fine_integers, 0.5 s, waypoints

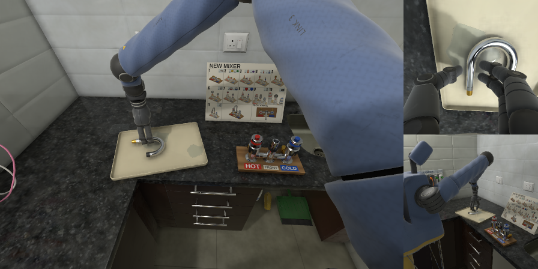R 750 184 38, 0 1 -100, -100 -9 -1, 34, tips 0 -29 176, 15 27 178, -15 27 178. Base. Head -6 44. Camera 139 -10 618, 71 -7 -70, -10 -99 0
75015,18380,3768,-23162,21107,13,3363,0,-2882,17638,1517,2718,17788,-1517,2745,17820,0,0,0,-1021,7658

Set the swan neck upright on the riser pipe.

75015,18380,2568,-23157,21093,9,3309,0,-3035,17651,1517,2740,17797,-1517,2758,17814,6,4,5,-1003,7658
